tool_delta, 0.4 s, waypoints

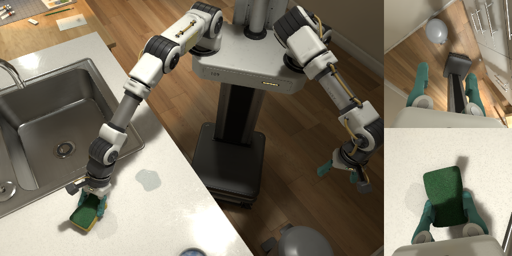R -284 895 359, -28 82 -50, -90 -4 44, 50. L 412 764 404, 0 100 0, -97 0 23, 72. Camera 1828, 1 81 59, 100 -2 0

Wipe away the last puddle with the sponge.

R486453489500500500499 L500500500500500500500
